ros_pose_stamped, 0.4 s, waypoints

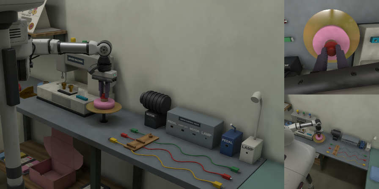R 719 17 139, 1 0 -100, -16 99 0, 20. Base. Camera -464 -1099 708, 75 57 -33, 61 -79 5
pose: {position: {x: 0.7188, y: 0.0165, z: 0.1390}, orientation: {x: -0.082, y: 0.997, z: 0.000, w: 0.005}}
gripper: {position: 0.0204}
base: {forward: 0.0000, left: 0.0000, turn_left: 0.000}

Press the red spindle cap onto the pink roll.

pose: {position: {x: 0.7186, y: 0.0156, z: 0.1310}, orientation: {x: -0.083, y: 0.997, z: -0.002, w: -0.001}}
gripper: {position: 0.0193}
